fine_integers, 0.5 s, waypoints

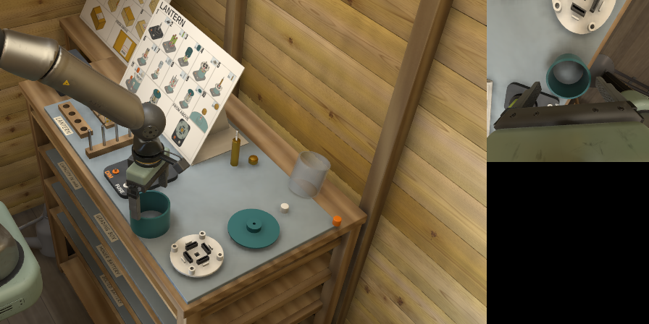R 403 -91 99, 0 0 -100, -87 -50 0, 109. Camera -62 -975 1100, 48 58 -66, 81 -58 8
40309,-9090,9885,-27199,15679,-65,10941

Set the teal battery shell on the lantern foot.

40291,-9096,6747,-27201,15684,-53,10941
